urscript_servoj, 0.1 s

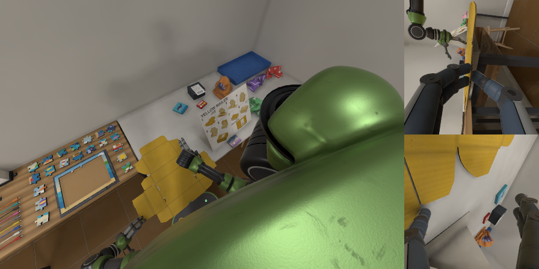R joints -24 -19 113 -23 -95 23, 437 -190 68, 75 -26 -61, 66 25 71, 126, tips 0 -74 145, 12 74 147, -12 73 147. L joints 63 -12 79 30 -103 -141, 255 240 5, 25 -97 -7, -2 7 -100, 0, tips 0 6 145, 12 -8 146, -12 -8 146. Torso joints 673. Base. Camera 85 -39 882, 41 -30 -86, -59 -80 0
servoj([-0.4229, -0.3273, 1.9710, -0.3982, -1.6518, 0.3963]) # right
rq_move(0) # right
set_thumb([0.000, -0.074, 0.145]) # right
set_index([0.012, 0.074, 0.147]) # right
set_middle([-0.012, 0.073, 0.147]) # right
servoj([1.0917, -0.2099, 1.3772, 0.5162, -1.7906, -2.4596]) # left
rq_move(255) # left
set_thumb([0.000, 0.006, 0.145]) # left
set_index([0.012, -0.008, 0.146]) # left
set_middle([-0.012, -0.008, 0.146]) # left
set_torso([0.673])
set_base([0.000, 0.000, 0.0000])

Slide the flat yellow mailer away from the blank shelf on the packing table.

servoj([-0.4263, -0.3346, 1.9758, -0.3970, -1.6510, 0.4014]) # right
set_thumb([0.000, -0.075, 0.145]) # right
servoj([1.0982, -0.2111, 1.3776, 0.5096, -1.7932, -2.4664]) # left
set_thumb([0.000, -0.014, 0.134]) # left
set_index([0.012, 0.008, 0.138]) # left
set_middle([-0.012, 0.010, 0.137]) # left
